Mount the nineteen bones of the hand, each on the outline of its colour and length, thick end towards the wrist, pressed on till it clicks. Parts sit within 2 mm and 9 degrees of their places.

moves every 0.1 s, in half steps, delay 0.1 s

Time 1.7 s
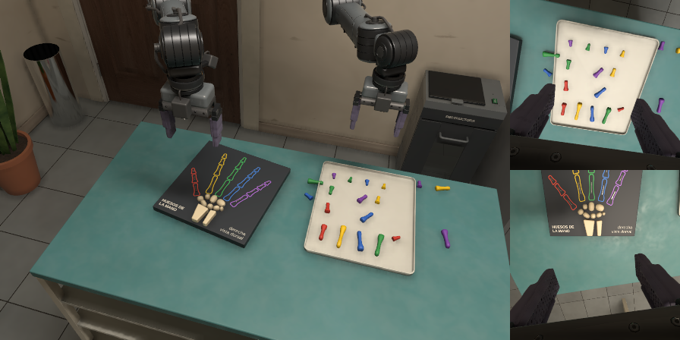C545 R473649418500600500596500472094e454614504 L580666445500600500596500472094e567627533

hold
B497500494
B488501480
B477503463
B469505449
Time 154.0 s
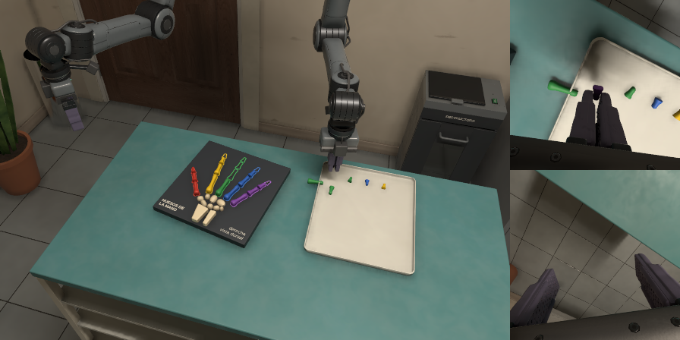C545 R383680475500600500546500411094e432645548 L561710455500600500600500503008e565657545

L448496497500422500500
L446500496500418500500
L445500494500418500500
L445500494499418502500
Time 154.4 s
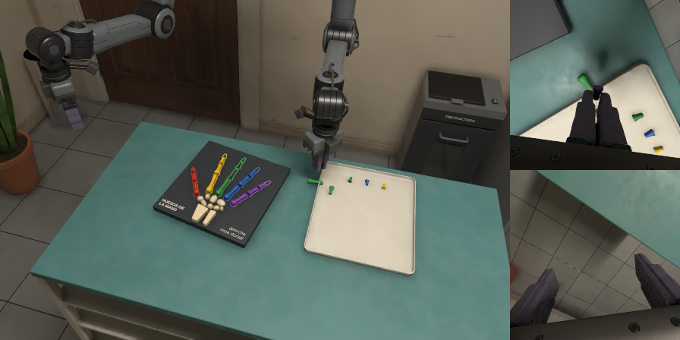C545 R383680475500600500546500411094e432645548 L550709454500600501583499556008e573658541

L444500496499416502500
L444500497500416500500
L444500496500418500500
L445500494500418500500
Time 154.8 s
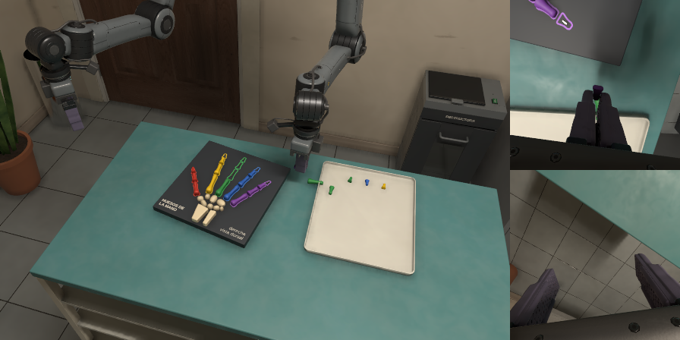C545 R383680475500600500546500411094e432645548 L537709453500600500532500595008e577659533

L445500494500418500500
L449500495500420500500
L453500496499426502500e486502468
L460508499499440502500e482502479
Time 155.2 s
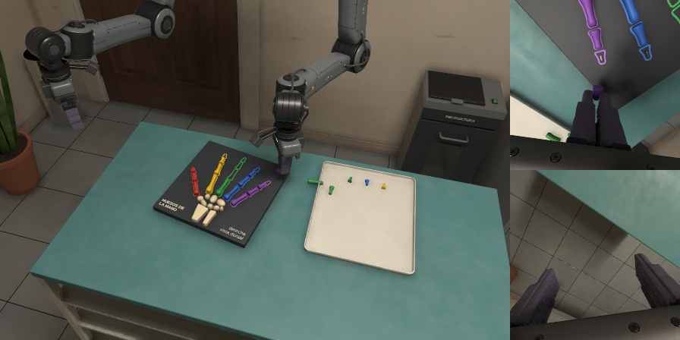C545 R383680475500600500546500411094e432645548 L525709452500600500470500596008e577659522

L468514500500454500500e480502485
L482518498500472500500
L492518497500488500500
L497514501500496500500
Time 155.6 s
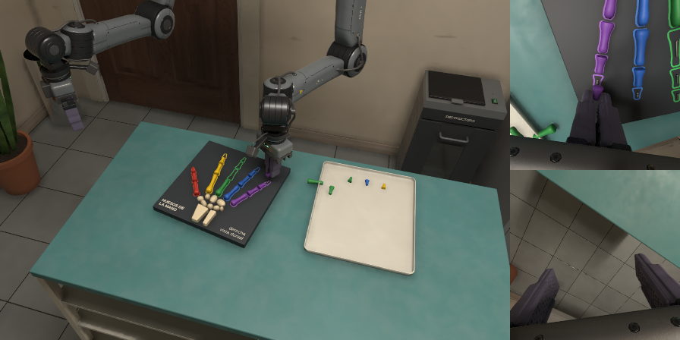C545 R383680475500600500546500411094e432645548 L518712451500600500439500579008e573660518

L500506500
hold
hold
hold
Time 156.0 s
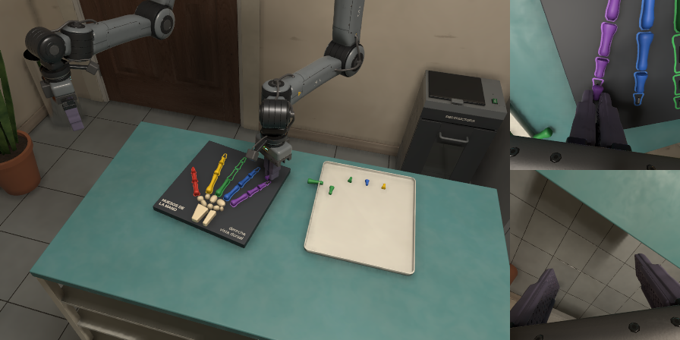C545 R383680475500600500546500411094e432645548 L518713451500600500437500578008e572660519

L498506499
L498512499
L498514499
L499514502
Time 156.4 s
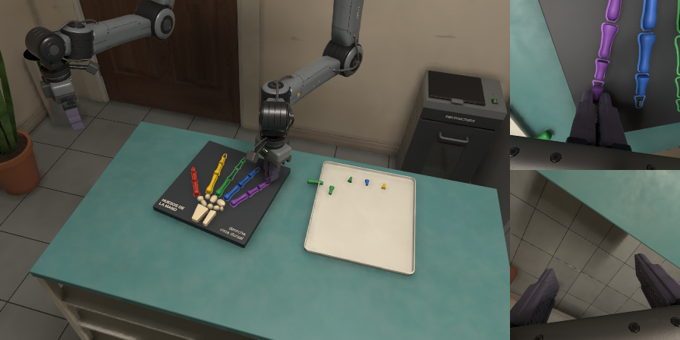C545 R383680475500600500546500411094e432645548 L518715451500600500437500578008e571660520

L500512500
L500510500
L500506500
L500506500
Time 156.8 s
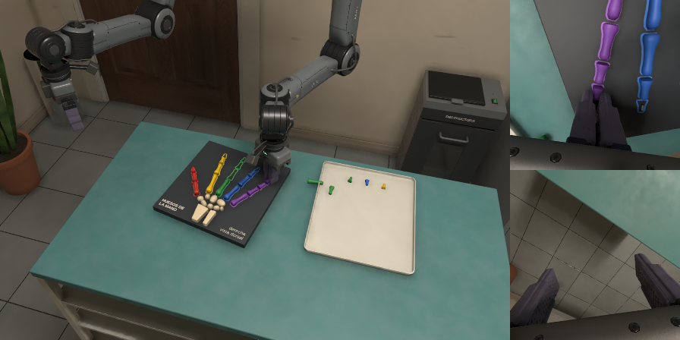C545 R383680475500600500546500411094e432645548 L518718451500600500437500578008e569660521

hold
hold
L501508503
L502512505
L502514505
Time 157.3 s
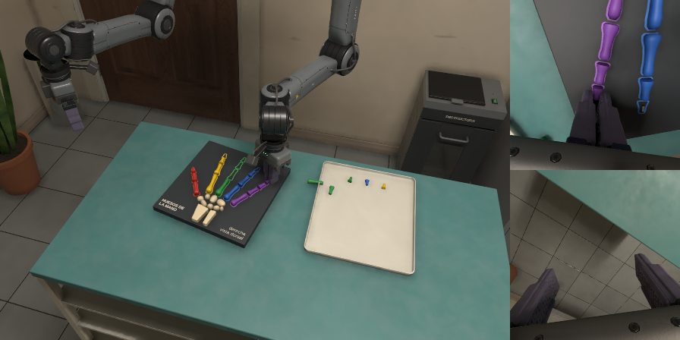C545 R383680475500600500546500411094e432645548 L518718451499600500437500578008e569660522

L504516506
L504518506
hold
L503510503
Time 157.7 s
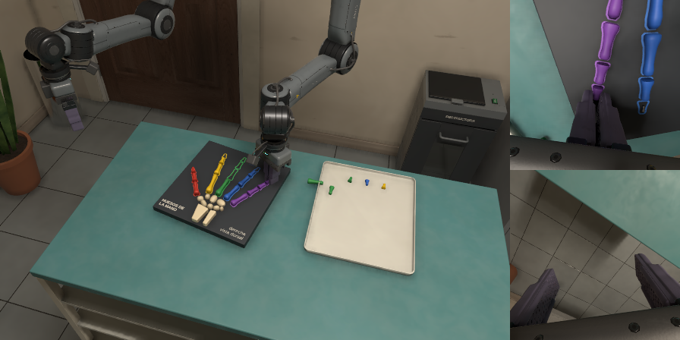C545 R383680475500600500546499411094e432645548 L518718451499600499437500578008e568660523

L499504502503500497510
L500502500503500499508
hold
hold
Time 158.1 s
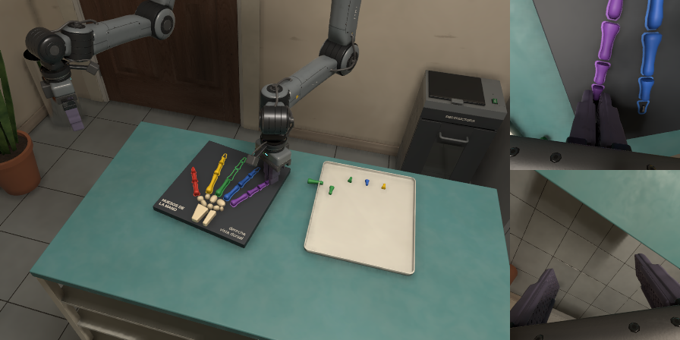C545 R383680475500600500546500411094e432645548 L518718451499600500437500578008e568660522

hold
hold
hold
hold
L500492500
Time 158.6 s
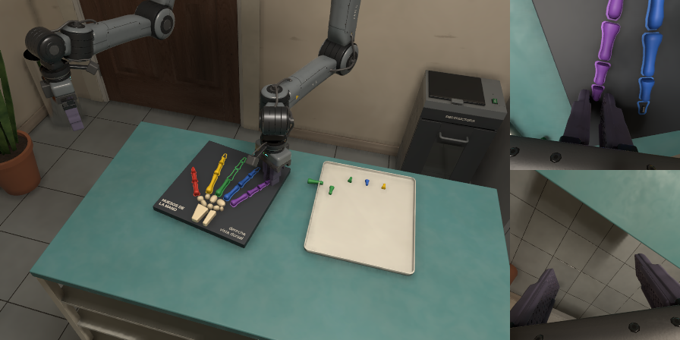C545 R383680475500600500546500411094e432645548 L518719451499600500437499578016e568660522

L500484500499500497500
L500474500
L503466499500498500511
L513466500
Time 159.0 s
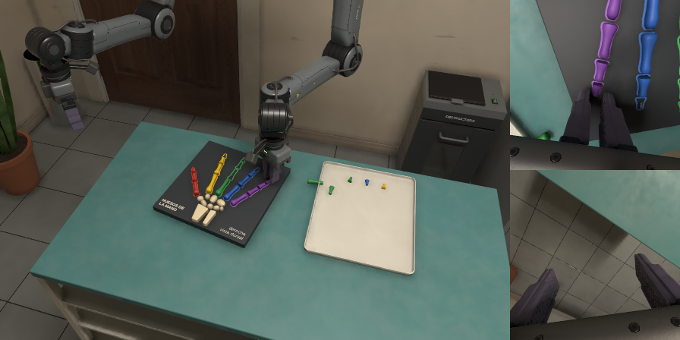C545 R383680475500600500546500411094e432645548 L518715451501600499437501578016e571660519

L529472502502496501500
L554484502502492501500
L577492499500488500500
L596498499500484500500
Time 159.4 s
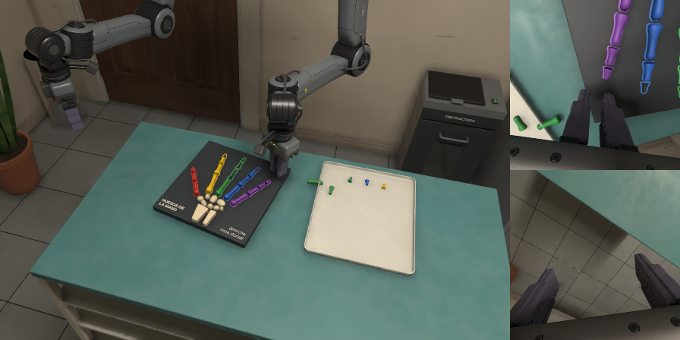C545 R383680475500600500546500411094e432645548 L525709451500600500434500575024e577659519

L606500499501482498500
L612502501501482498500
L614502500500482500500
L613500499500484500500
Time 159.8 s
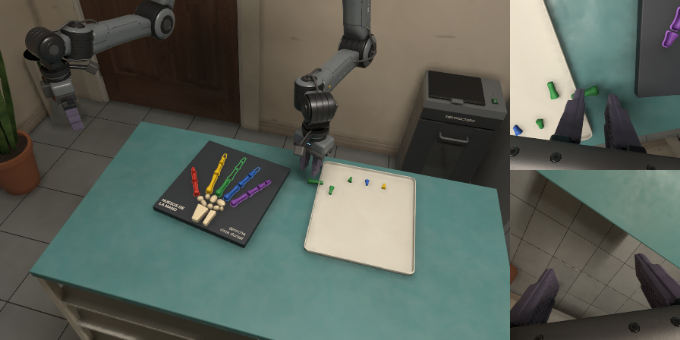C545 R383680475501600500546499411094e432645548 L548709451500600500425500566027e583658529

L613500499501482498500
L613502499499482497500
L613502499498482499500
L608504499500484500500
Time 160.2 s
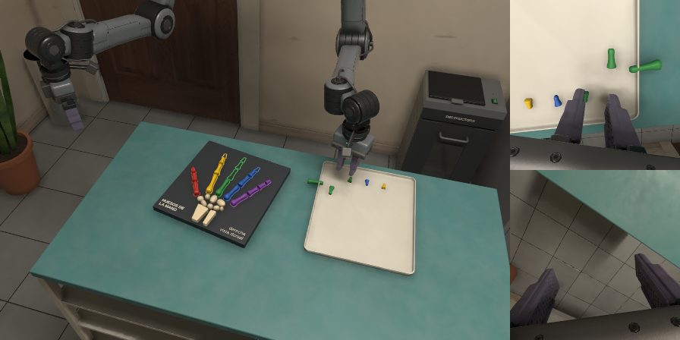C545 R383680475500600500546499411094e432645548 L573709451500600500417500555027e580658536

L601506497501484498500
L584514497501486498500
L562524498501490498500
L534526499
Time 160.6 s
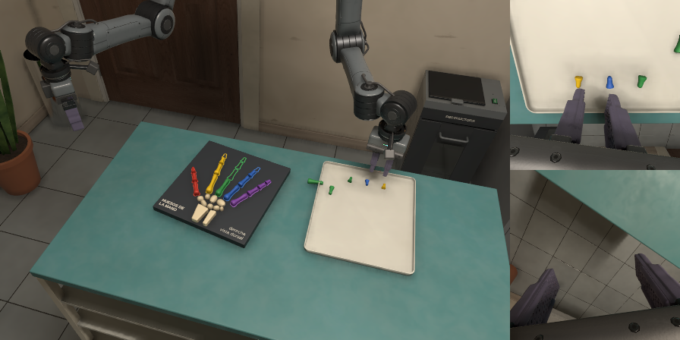C545 R383680475500600500546499411094e432645548 L596710451500600500411500545027e576659534

L515524499500498500500
L504518499
L501508498
L500504500
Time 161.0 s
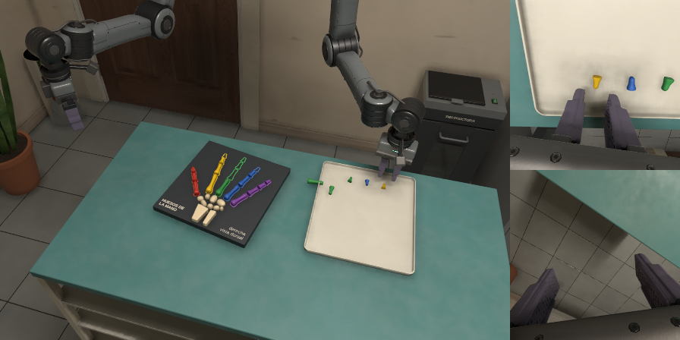C545 R383680475500600500546500411094e432645548 L600715451500600500409500542027e571659531

hold
hold
hold
L500508500500498500500
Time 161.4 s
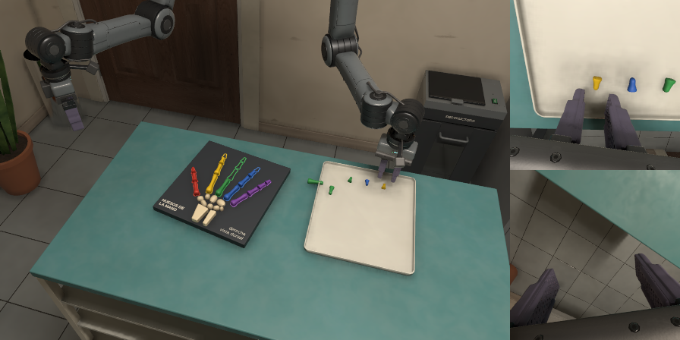C545 R383680475500600500546500411094e432645548 L600716451500600500410500543027e570659530

L500518500500496500500
L498524499500494500500
L498526499
L501520498
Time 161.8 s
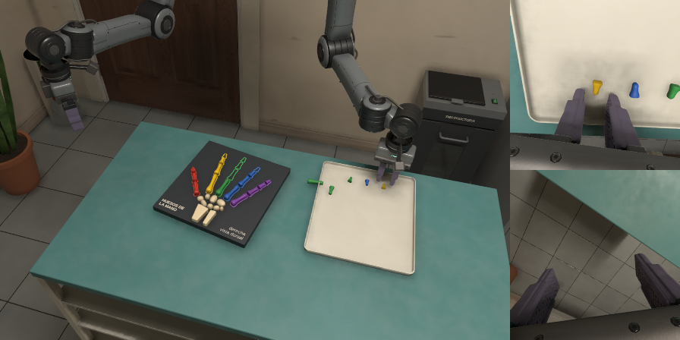C545 R383680475500600500546500411094e432645548 L600720451500600500408500540027e567660529

L500512500
L500506500
L500502500
hold
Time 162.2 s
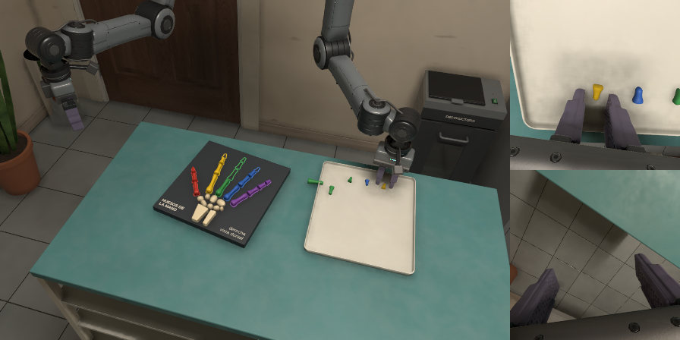C545 R383680475500600500546500411094e432645548 L600723451500600500408500540027e564660527

L500500500500500500473
L500500500
hold
hold
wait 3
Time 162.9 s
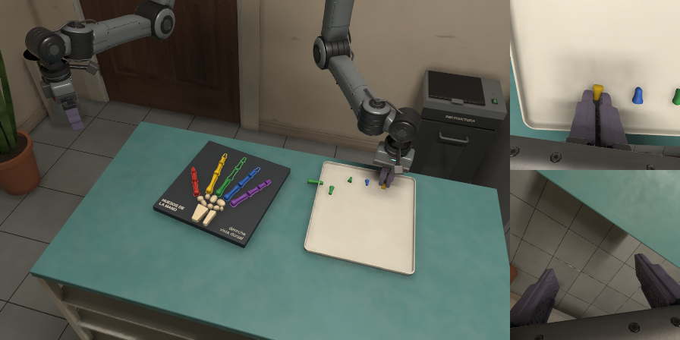C545 R383680475500600500546500411094e432645548 L600722451500600500408500540008e564660527

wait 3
L500492500
L500482500
L502470501
L498460499
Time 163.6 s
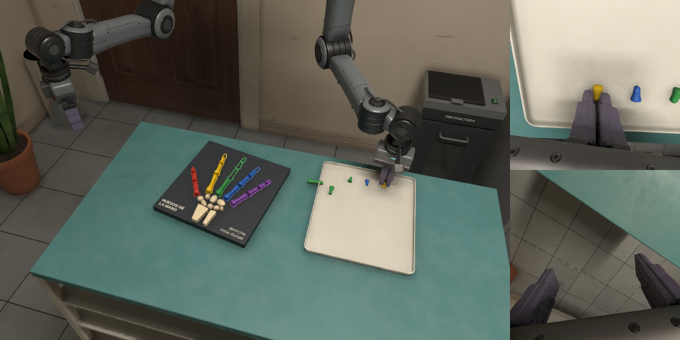C545 R383680475500600500546500411094e432645548 L600721451500600500408500540008e566660528

L485456501500498500500
L467458503
L441470505500498500500
L415482507500498500500
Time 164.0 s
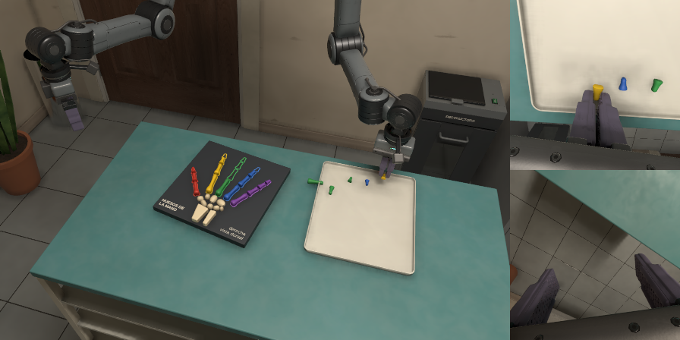C545 R383680475500600500546500411094e432645548 L597711451500600500408500539008e576659533

L391490509500496500500
L378496511499496502500
L375500514499496502500
L373500517499496502500
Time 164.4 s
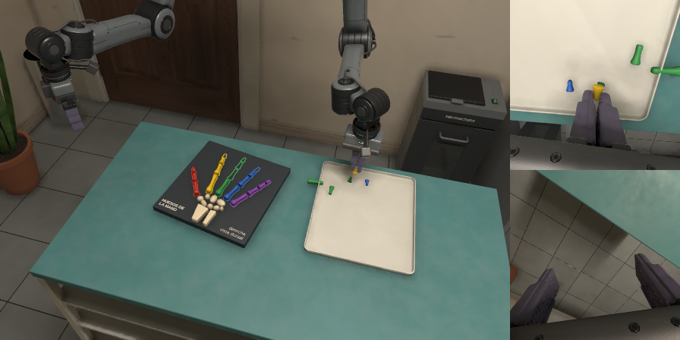C545 R383680475500600500546500411094e432645548 L574709453501600500407501537008e584657536

L375500520499496502500
L376500522501496503500
L376498527502496501500
L376498529500494500500
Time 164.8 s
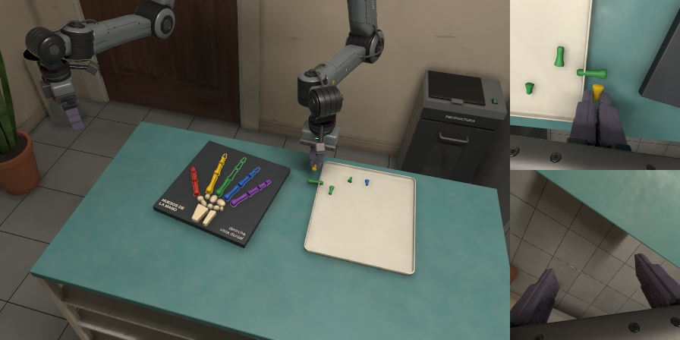C545 R383680475500600500546500411094e432645548 L546709458501600500406501534008e589656529

L378500534499494502500
L379498538
L377498542499496502500e450506425
L379498543499496502500e432498398
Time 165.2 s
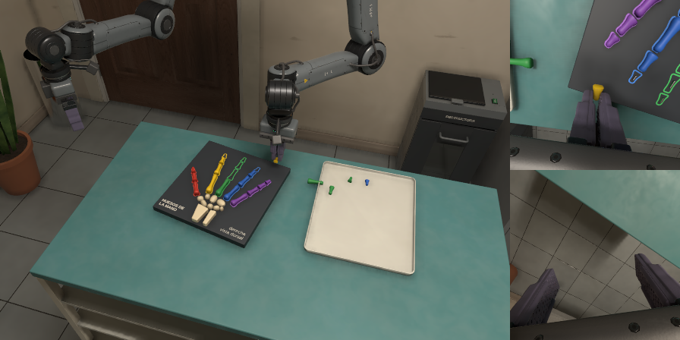C545 R383680475500600500546500411094e432645548 L519709466501600500405501530008e585657516

L386498541500496500500e413490396
L395502540502496501500e402488424
L412508535e414496474
L433512528499498502500e433504515
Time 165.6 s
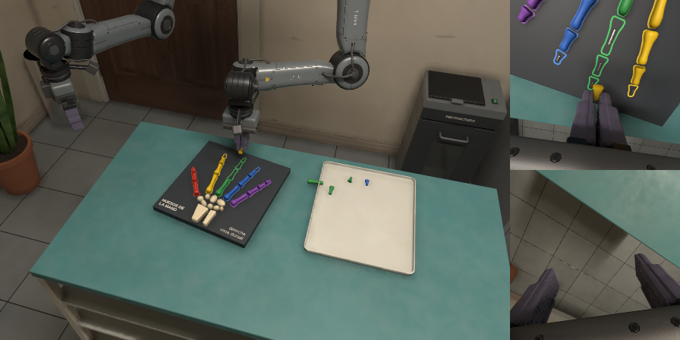C545 R383680475500600500546500411094e432645548 L495709476501600500404501527008e568656496

L462516517e460506530
L483516507e478506533
L495512502500500500500e493506527
L500506500e500504519
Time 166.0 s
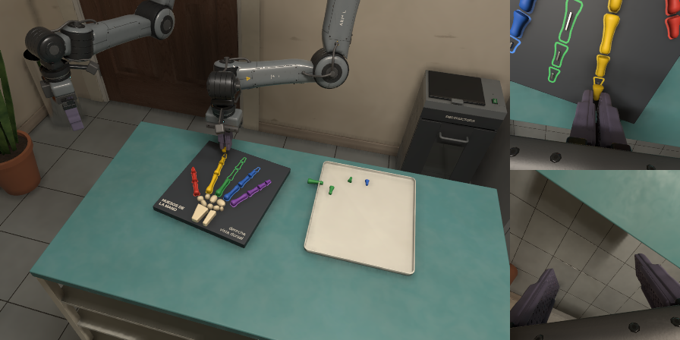C545 R383680475500600500546500411094e432645548 L485713480500600500403500526008e558657501

L500502500e501502509
hold
hold
L501500498
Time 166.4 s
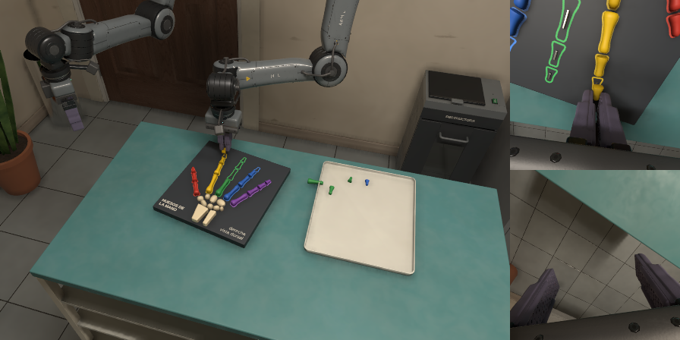C545 R383680475500600500546500411094e432645548 L484713480500600500403500526008e557658504

L501502498
L501506498
L500510500
L500514500e497506527
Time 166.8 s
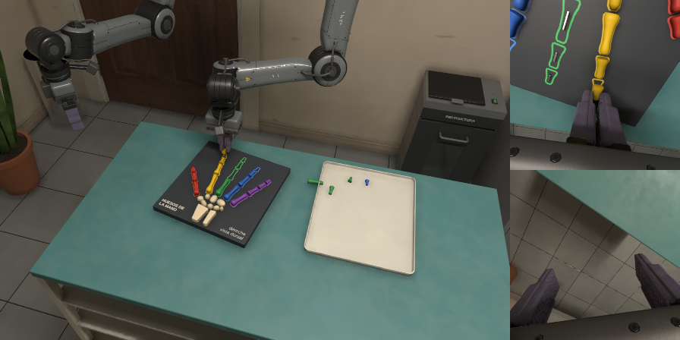C545 R383680475500600500546500411094e432645548 L485714480500600500403500526008e557658504

L500514500e498506531
L500512500e500504525
L500508500e499502521
L500508500e500502517
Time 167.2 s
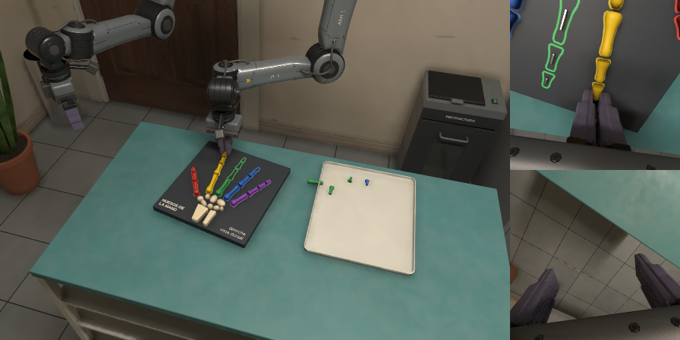C545 R383680475500600500546500411094e432645548 L485717480500600500403500526008e556659510

L502506501e502502513
L502504501e502500507
Le501500504
hold
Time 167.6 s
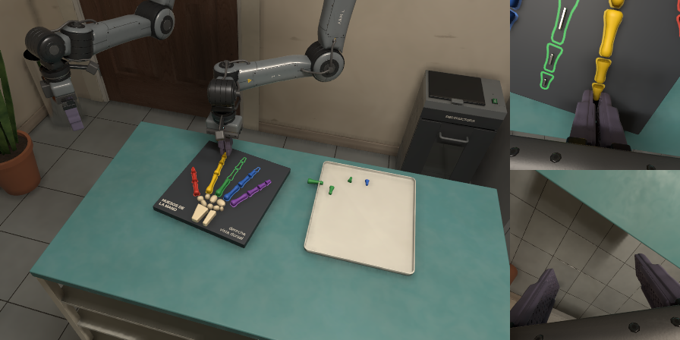C545 R383680475500600500546500411094e432645548 L485718480500600500403500526008e556659513

hold
L502506501
L504512501
L506514502
L508516503
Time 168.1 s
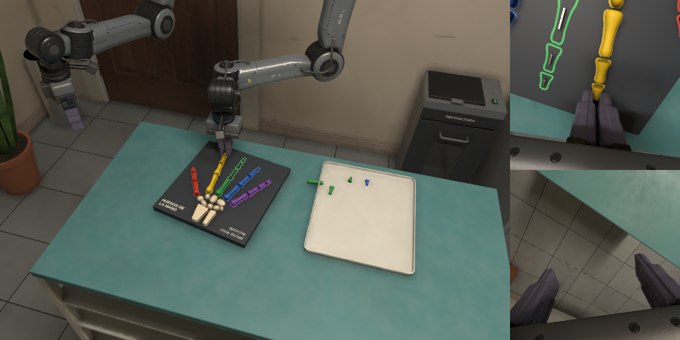C545 R383680475500600500546500411094e432645548 L485718480500600500403500526008e556659514

L508518503
hold
L504510501
L500502500501498496510
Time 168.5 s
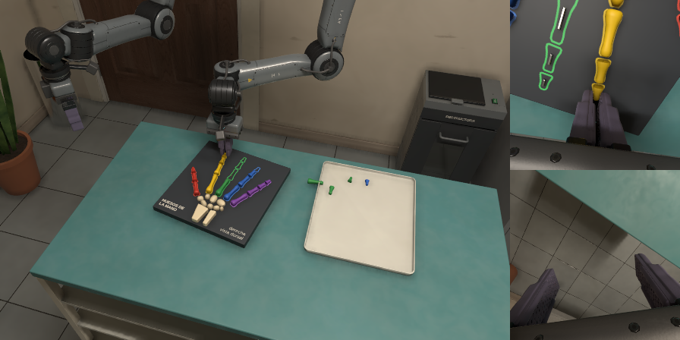C545 R382680475500600500546500411094e432645548 L485719480499600499403499526008e556659515

L500500500501498498508
hold
hold
hold
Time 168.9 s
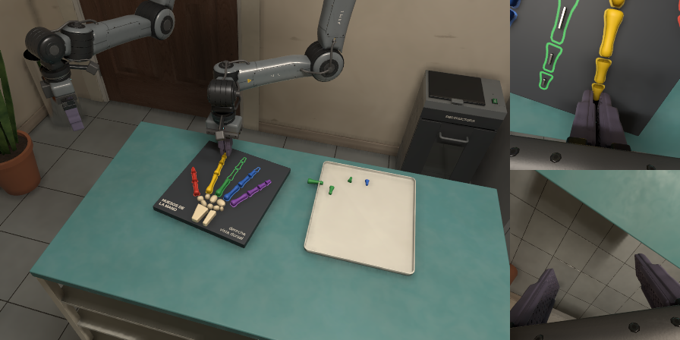C545 R383680475500600500546500411094e432645548 L485719480500600500403500525010e556659514

hold
hold
hold
L500492500502500501500
L500482500
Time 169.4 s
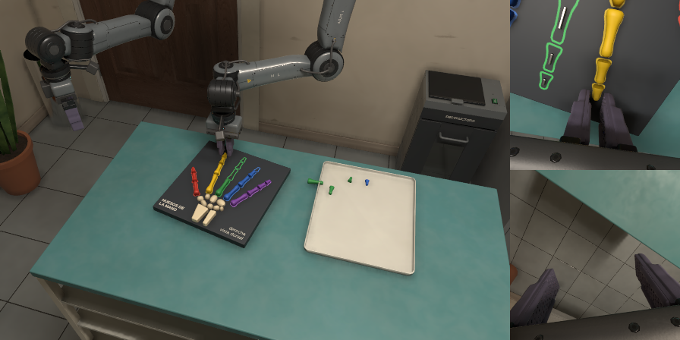C545 R383680475500600500546500411094e432645548 L485718480500600500403500525016e556659513

L501472498
L503466497500502500511
L511468493500510500500e518486436
L524474491501522498500e532492462
